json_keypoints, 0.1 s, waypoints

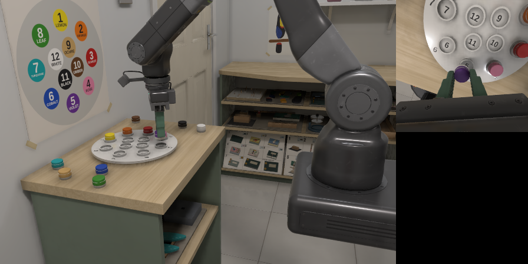R 536 -62 64, 0 0 -100, 50 -87 -1, 28. Base. Camera 136 750 383, 32 -89 -34, -94 -33 -3
{"arm": {"points": [536.1, -63.0, 184.4, 523.8, -41.4, 64.6, 548.0, -83.4, 64.3]}, "base": [0.0, 0.0, 0.000]}

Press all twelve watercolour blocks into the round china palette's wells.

{"arm": {"points": [539.7, -72.5, 180.7, 534.1, -63.8, 60.7, 544.4, -81.4, 60.7]}, "base": [0.4, 0.1, 0.000]}
